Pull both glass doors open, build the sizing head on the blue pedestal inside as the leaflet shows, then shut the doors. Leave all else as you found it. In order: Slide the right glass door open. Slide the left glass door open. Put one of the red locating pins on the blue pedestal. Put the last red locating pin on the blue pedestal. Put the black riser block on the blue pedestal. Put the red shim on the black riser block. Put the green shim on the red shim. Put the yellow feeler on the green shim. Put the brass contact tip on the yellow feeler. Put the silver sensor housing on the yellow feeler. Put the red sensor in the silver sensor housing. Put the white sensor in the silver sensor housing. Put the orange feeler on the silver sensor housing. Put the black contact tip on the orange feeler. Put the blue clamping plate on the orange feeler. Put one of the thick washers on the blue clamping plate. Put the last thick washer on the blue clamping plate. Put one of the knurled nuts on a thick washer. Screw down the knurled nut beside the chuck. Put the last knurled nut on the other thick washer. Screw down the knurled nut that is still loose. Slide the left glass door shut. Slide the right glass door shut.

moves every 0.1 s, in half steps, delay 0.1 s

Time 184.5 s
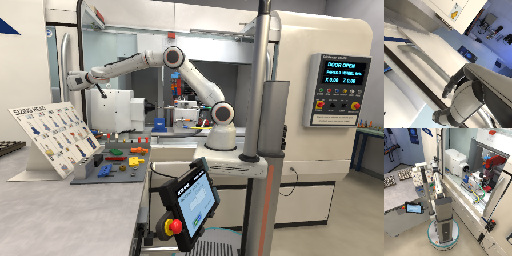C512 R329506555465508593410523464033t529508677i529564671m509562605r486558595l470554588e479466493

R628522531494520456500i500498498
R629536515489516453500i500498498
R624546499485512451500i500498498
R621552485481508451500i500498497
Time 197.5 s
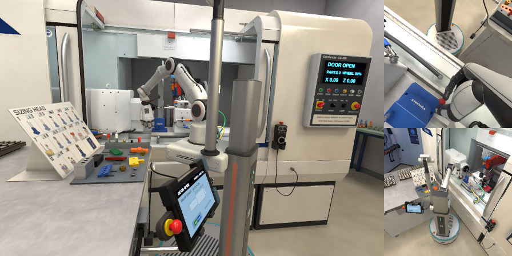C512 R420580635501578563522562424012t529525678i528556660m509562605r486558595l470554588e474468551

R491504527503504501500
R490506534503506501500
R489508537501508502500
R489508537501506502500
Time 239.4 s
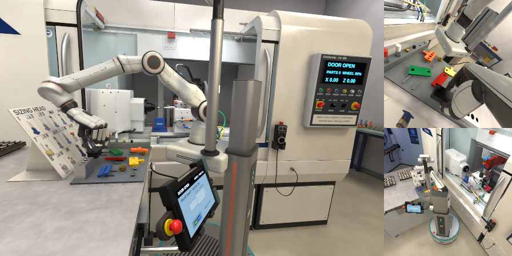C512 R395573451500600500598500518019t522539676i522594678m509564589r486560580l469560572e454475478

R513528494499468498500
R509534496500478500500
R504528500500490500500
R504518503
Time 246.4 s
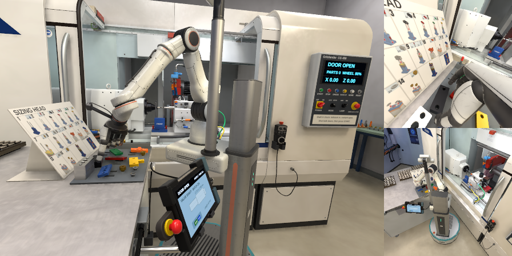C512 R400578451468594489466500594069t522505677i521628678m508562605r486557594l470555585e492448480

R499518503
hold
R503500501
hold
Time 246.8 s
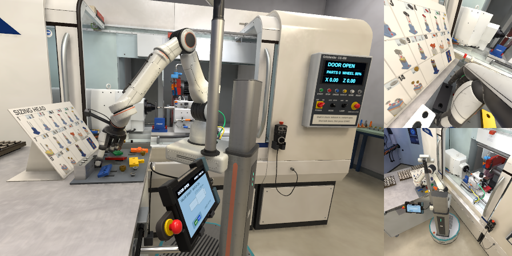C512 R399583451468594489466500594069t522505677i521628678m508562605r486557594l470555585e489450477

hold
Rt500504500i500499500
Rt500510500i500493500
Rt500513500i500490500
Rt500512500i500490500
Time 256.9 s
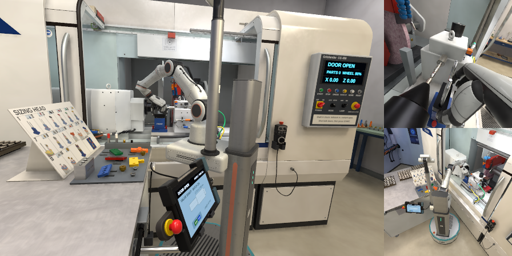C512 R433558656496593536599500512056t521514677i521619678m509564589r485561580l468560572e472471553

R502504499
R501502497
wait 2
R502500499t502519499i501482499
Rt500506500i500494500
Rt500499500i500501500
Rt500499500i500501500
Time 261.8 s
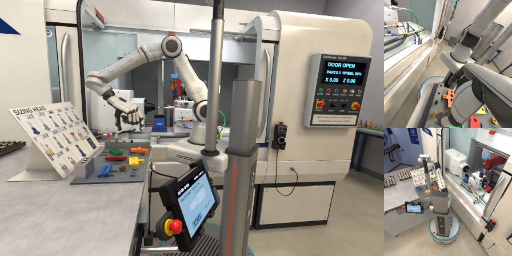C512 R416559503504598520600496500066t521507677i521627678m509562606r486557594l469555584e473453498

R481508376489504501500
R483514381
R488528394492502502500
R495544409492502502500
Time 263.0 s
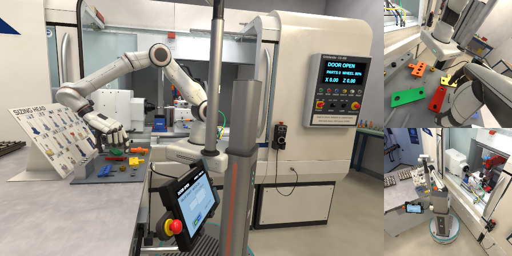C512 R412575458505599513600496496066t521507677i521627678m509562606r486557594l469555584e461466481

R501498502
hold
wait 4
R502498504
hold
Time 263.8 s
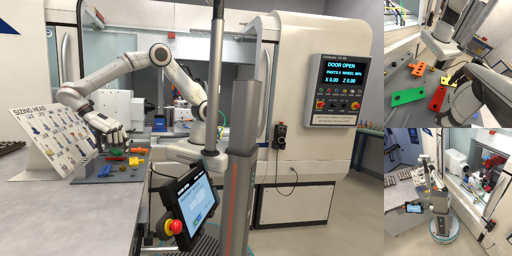C512 R412575458504599513600496496066t521507677i521627678m509562606r486557594l469555584e461466481

hold
hold
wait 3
R505508506
R507520510502500499500
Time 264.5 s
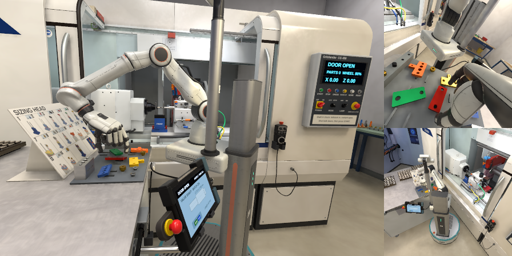C512 R412575458504599513600496496066t521507677i521627678m509562606r486557594l469555584e461466481

R507532510
R507536505503500501500
R505528502
R504514498
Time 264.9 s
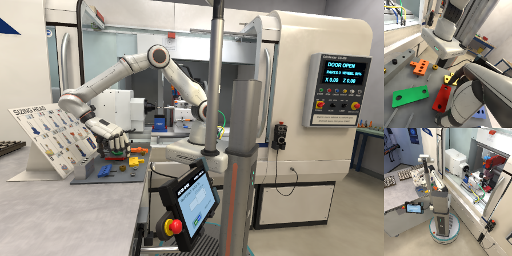C512 R413582460505599515600496496066t521507677i521627678m509562606r486557594l469555584e459468480

hold
R501506502
hold
hold
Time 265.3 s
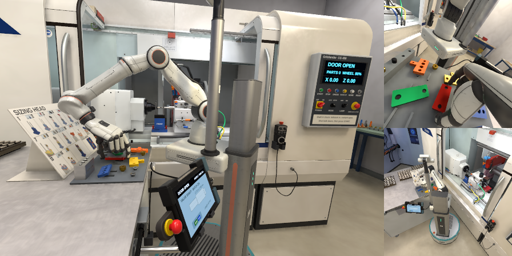C512 R413583460506599515600495496067t521507677i522627678m509562606r486557594l469555584e458469480

Rt500502500i499497500
Rt500508500i500491500
R503504501t500512500i500488500
Rt500511500i500487500
Rt500497500i500487500
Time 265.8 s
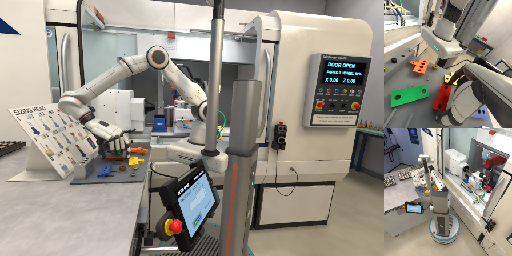C512 R413583460506599514600494496059t521513677i522625678m509562606r486557594l469555584e458469480

Rt500501500i500496501m500500499
Rt500506500i500494501m500500496r500501497l501501497
Rt500513499m500499495r500500496l501501496
Rt500511500i500495500m500500495r500500496
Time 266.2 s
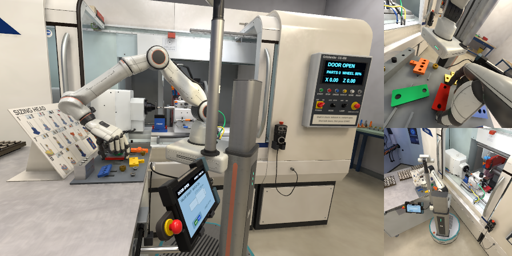C512 R413584460505599515600495496057t521513677i521621678m509562604r486557593l470555584e458469480

Rt500509500m500500495r500500496l501501496
Rt500507500i501492500m500500496r500500496
Rm500500496r500501496l501501497
Rm500500496r500501496l500501497
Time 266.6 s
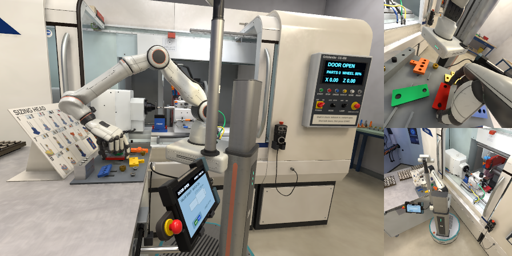C512 R413583460505599514600496496056t521515677i521622678m509562598r486557587l470557578e459468480

R501494502m500500496r500501496l500501497
R502488504m500500496r500501496l500501497
R501476506m500501496r500501497l500501497
R502468508
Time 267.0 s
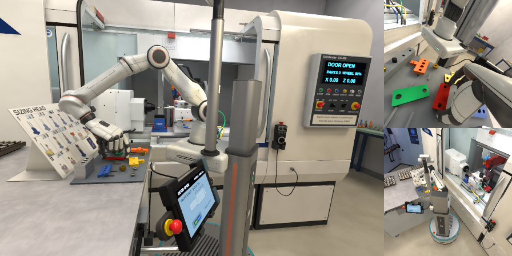C512 R413583460505599514600496496056t521515677i522622678m509562593r486558583l469558575e459468480

R502466508m500502498r499502498l500501499
R503470505
R501476506
R502482504
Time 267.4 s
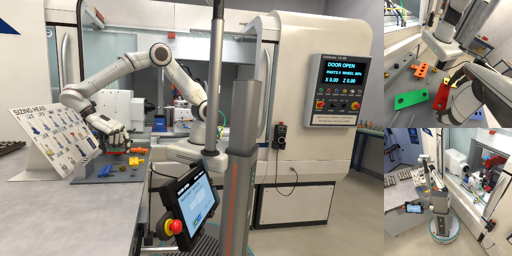C512 R413576461504599514600496496057t521515677i522622678m509564589r486560580l469560572e461465482

R502488504
hold
hold
hold
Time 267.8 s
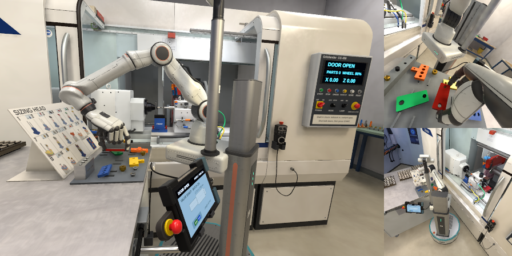C512 R413574462504599514600496496057t521515677i522622678m509564589r485560580l469560572e462464482

hold
R503480501
R504458507
R507442528
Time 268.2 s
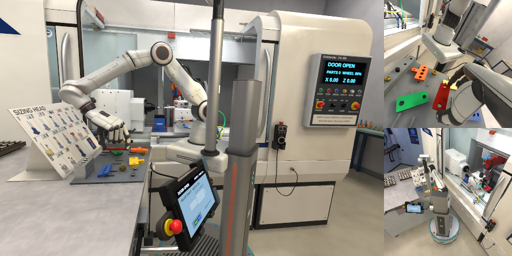C512 R413571462505599514600496496057t521515677i522622678m509564589r485560580l469560572e463464482

R511438555503500501500
R516442586504500500500
R519450609506498499500
R519458624508498498500
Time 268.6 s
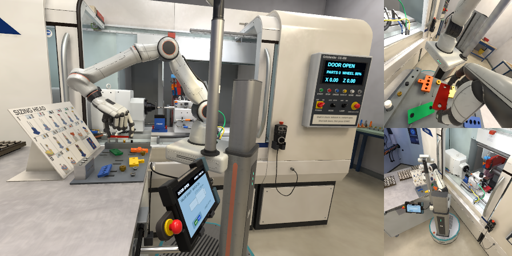C512 R415559476503599515600497497057t521515677i522622678m509564589r485560580l469560572e469457488

R521462628508498498500
R523464627510498497500
R521464628511498499500
R522464630511498499500
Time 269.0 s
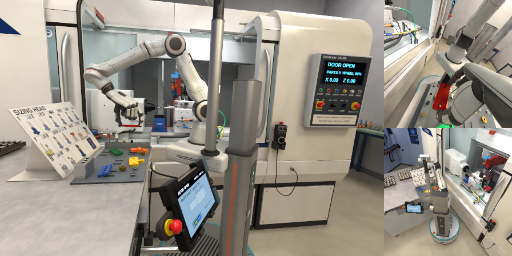C512 R419550503503598519600498499057t521515677i522622678m509564589r485560580l469560572e478450498

R522462630511498499500
R522462630511500499500
R523464627510498497500
R524464629510498497500
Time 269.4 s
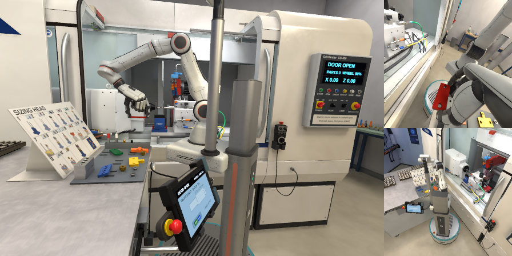C512 R423542531502597523600498500057t521515677i522622678m509564589r485560580l469560572e485447505

R523462632511498499500
R521462628511498499500
R523464627509498500500
R522464630509498500500
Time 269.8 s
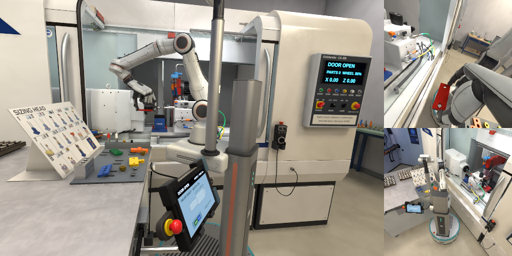C512 R427535558501596527600498502057t521515677i522622678m509564589r485560580l469560572e489446511

R521462628511498499500
R520462626511498499500
R523462627510498502500
R523464627510498502500
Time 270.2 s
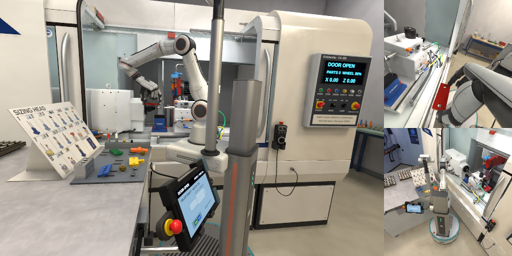C512 R431527586500595531600499503057t521515677i522622678m509564589r485560580l469560572e490446517

R523464627509498500500
R519466629509496500500
R517472623509496500500
R510484615509498500500
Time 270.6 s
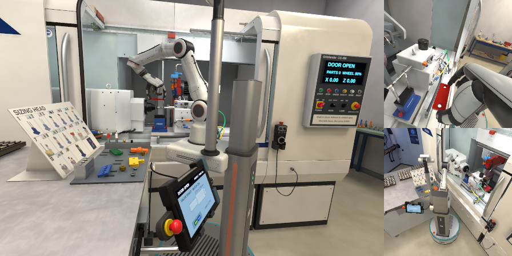C512 R435520614499594535600499505057t521515677i522622678m509564589r485560580l469560572e487449525

R505496609
R499508592
R496512573505498502500t502507500i500493500r500501499
R496510551
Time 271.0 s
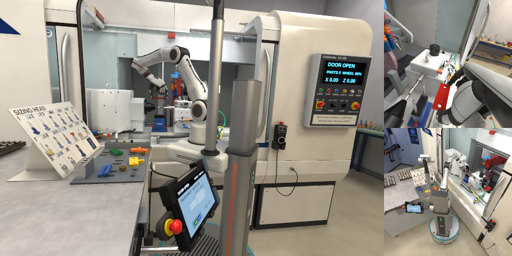C512 R435520635499593536600499505057t521515677i522622678m509564589r485560580l469560572e481455536

R499506534
R499504516
R501500506t499508500
hold
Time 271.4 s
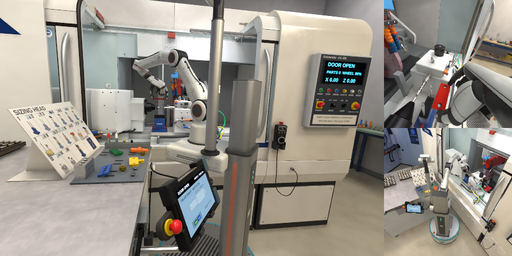C512 R434521642498593538600499505057t522515677i521622678m509564589r486561579l469560572e479459541

hold
hold
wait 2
R500498496
hold
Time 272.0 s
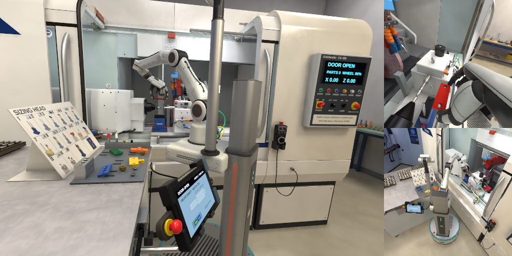C512 R434521642498592538600500506057t521515677i521622678m509564589r486561579l469560572e479459541

hold
R504498498
hold
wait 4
R499498516
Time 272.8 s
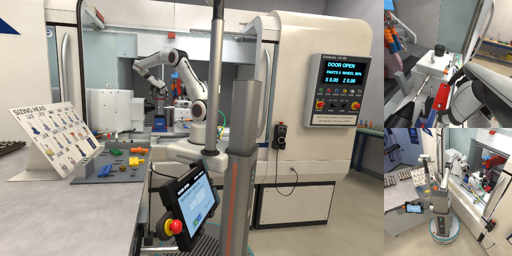C512 R434521641498592538600500506057t521515677i521622678m509564589r486561579l469560572e479458540

R496498533502500499500
R496500547
R496500551504500500500
R497504544
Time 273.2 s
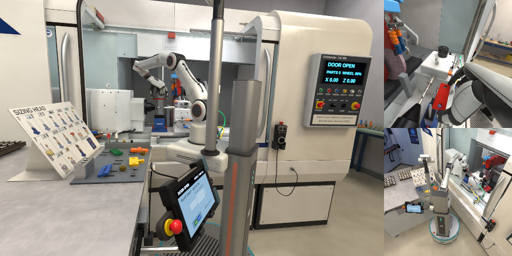C512 R433522649499592539600499505057t521515677i521622678m509564589r486561579l469560572e476463545

R497510530
R500514513503498501500
R501516502
R501514497
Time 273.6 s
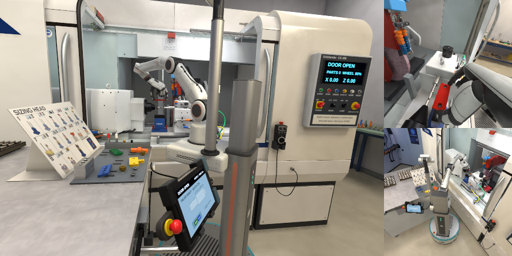C512 R432525655499592540600499506057t521515677i521622678m509564589r486561579l469560572e473468550

R500516496
R501518497
R502520499
R502530499
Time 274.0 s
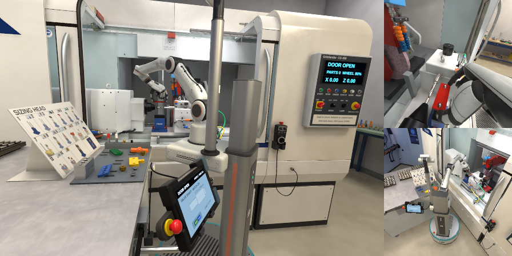C512 R432529655499591540600499506057t521515677i521622678m509564589r486561579l469560572e474467549

R501542497
R501550497
R502550499
R504550498
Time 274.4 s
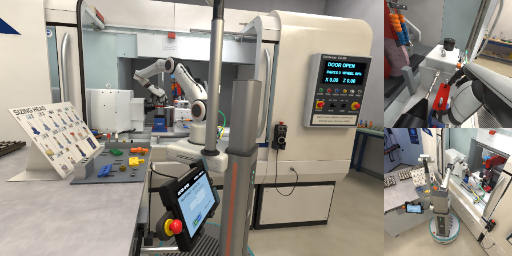C512 R432539655499591541600499506057t521515677i521622678m509564589r486561579l469560572e473468550

R504550498
R501550497
R501548497
R501536497
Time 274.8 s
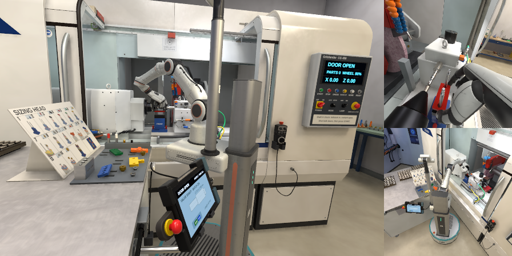C512 R432550655499591541600499506057t521515677i521622678m509564589r486561579l469560572e472470551

R502520499
R502512499
R502506499
R502502499
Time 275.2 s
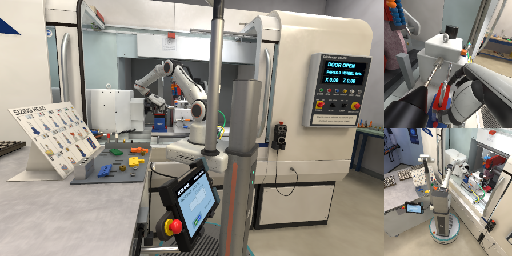C512 R432556655499591541600499506057t521515677i521622678m509564589r486561579l469560572e471471552

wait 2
Rt500504500i500496500
Rt499500500i500499500
Rt500499500i500501500
Rt500498500i500502500
Rt500498500i500502500
Rt500497500i500503500
Rt500496500m500499502r500499501l500499501
Rt500495500i500501500m500499508r500500505l501497504
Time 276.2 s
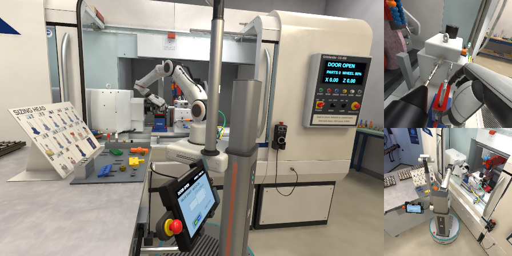C512 R432556655499591541600499506062t520511677i521626678m509564589r486561579l469560572e471471552

R502496490t501496500m500499508r500498505l502496506
R505494478m500500509r500498510l501498507
R507488456m500499508
R511482432m500499507r500499507l500500502
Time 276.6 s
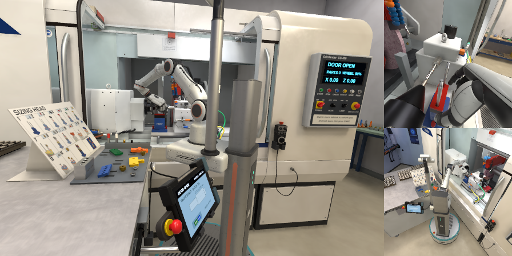C512 R433555652498591541600499506066t521507677i521626678m509563600r486558589l469556580e472470551

R511476419r500500503l501500502
R511478419r500499502l501500502
R512482429l501500503
R510486439
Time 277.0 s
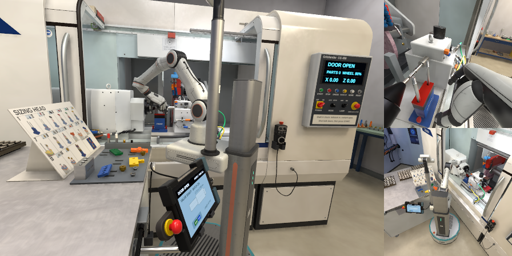C512 R434551638498591541600499507066t521507677i521626678m509562605r486557593l470556582e477460541

R507490456l500500502
R505494479
R503498496
hold
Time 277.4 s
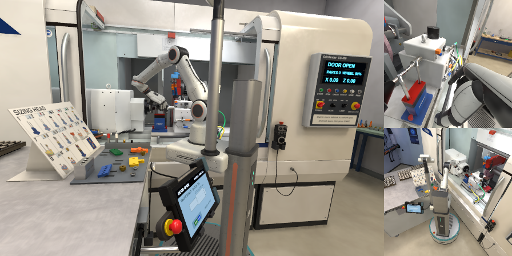C512 R436549629498591541600499506066t521507677i521626678m509562605r486557594l469556585e480456535

hold
R489478483495488503500t500498500i500502500
R475456468489476505500
R463436453487464504500
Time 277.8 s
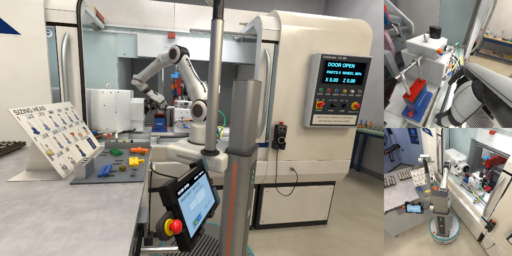C512 R434547627495592538599500512067t521506677i521627678m509562605r486557594l469556585e481455534

R455426444481454503500
R449416438479446502500
R444410432476440501500
R444410427475438499500
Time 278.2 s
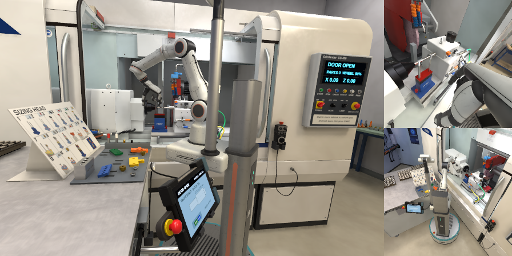C512 R422530613483596520589506546068t521505677i521628678m509562605r486557594l469556585e489448525

R447414426477438498500
R451420428478438495500
R455424427479438495500
R461432426480436492500
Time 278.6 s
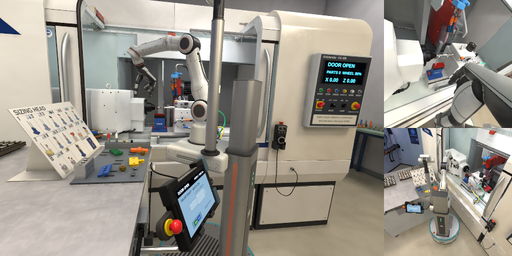C512 R411513596483598495559514580068t521505677i521628678m509562605r486557594l469556585e495445518

R467438425480436492500
R472446422483436493500
R478454424485436492500
R484458423485434492500
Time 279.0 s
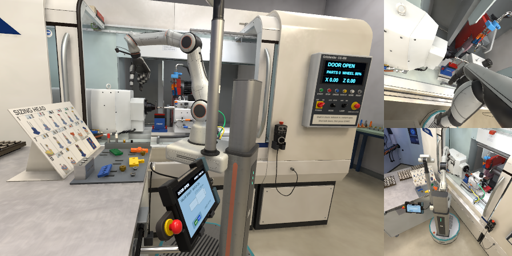C512 R404500578498597478517523596068t521505677i521628678m509562605r486557594l469556585e497444515

R486464427485436492500
R489470429487436491500
R490478431488436490500
R490482431488436490500
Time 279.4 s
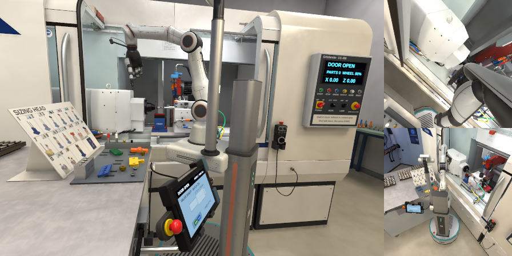C512 R402493564516595472477531592068t521505677i521628678m509562605r486557594l469556585e498443513

R493486436488436490500
R495492440488436490500
R497498439488436490500
R498502443488436490500
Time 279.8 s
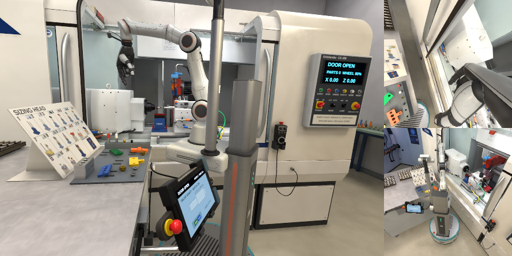C512 R401490548539590480436542564068t521505677i521628678m509562605r486557594l469556585e497443512

R499504445489436492500
R499510445489436492500
R499516445489436492500
R498522447489436492500
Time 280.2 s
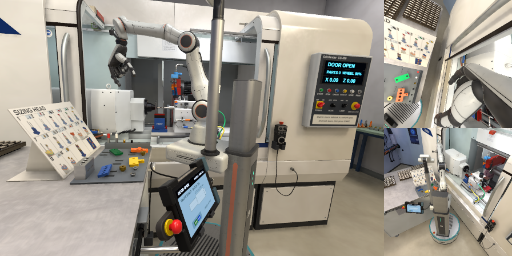C512 R401491538550586494418550529068t521505677i521628678m509562605r486557594l469556585e495444511

R497526448487436493500
R496528451487436493500
R497532453486436494500
R497538453485436492500
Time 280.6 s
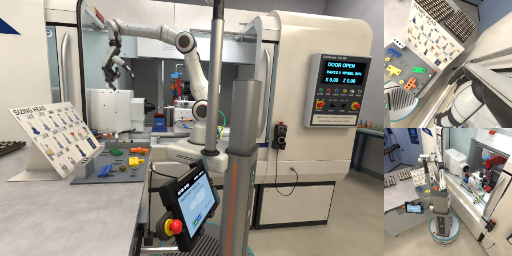C512 R400497526553583516420555478068t521505677i521628678m509562605r486557594l469556585e492445510

R497542453485436492500
R496546455485438492500
R499552453483436493500
R500558451481436494500
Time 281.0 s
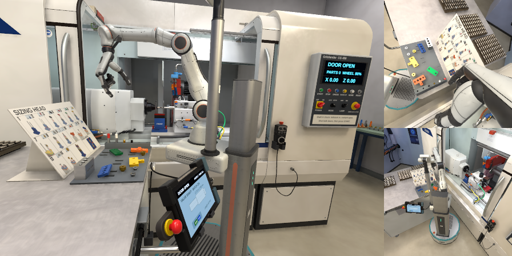C512 R398506517546583532445555438068t521505677i521628678m509562605r486557594l469556585e486447509

R504562449479438495500
R506566450479440495500
R508570449477440494500
R508574449472440494500
